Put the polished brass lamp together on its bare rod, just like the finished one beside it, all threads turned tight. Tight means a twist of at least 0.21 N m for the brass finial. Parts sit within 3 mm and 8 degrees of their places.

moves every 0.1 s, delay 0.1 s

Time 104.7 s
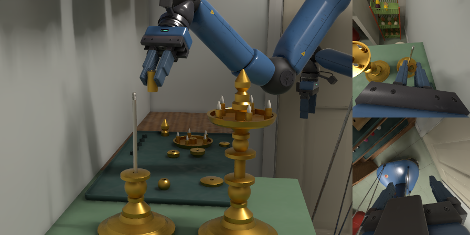C513 R623600699500600500549500587094e692555660 L485537497471571436409500541021e564544561

L492488485500499501500
L496494493
hold
hold
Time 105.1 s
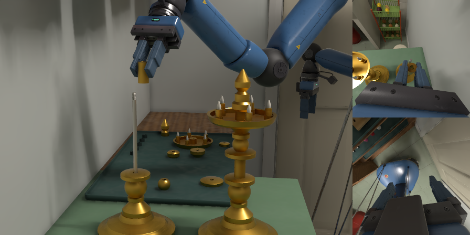C513 R623600699500600500549500587094e692555660 L482533490472571435408500540021e558538556

hold
hold
L497499492
L493499483
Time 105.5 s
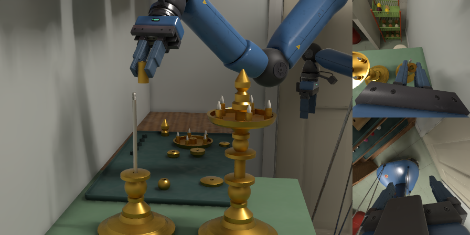C513 R623601699500600500549500587094e692555660 L482533489472571435408500540021e557537556

L492500480
L493503483
L495504489
L498505495
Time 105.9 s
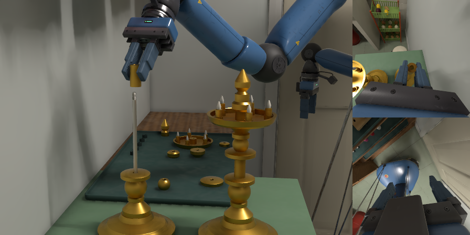C513 R623600699500600500549500587094e692555660 L479534482472571435408500540021e556534552

L499504499
L500505500
L501505500
L501506500
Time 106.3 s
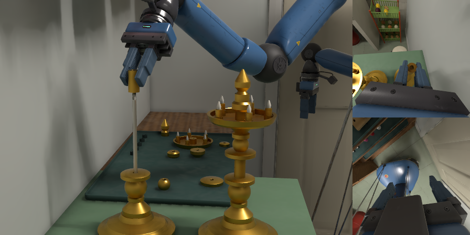C513 R623601699500600500549500587094e692555660 L478537481472571435408500540021e556535552

L500509500
L500515501
L500522501
L500529500
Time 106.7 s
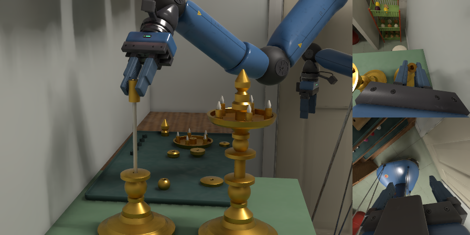C513 R623600699500600500549500587094e692555660 L478542481472571435408500540021e558536553

L501537500
L501542500
L500544501
L500542501
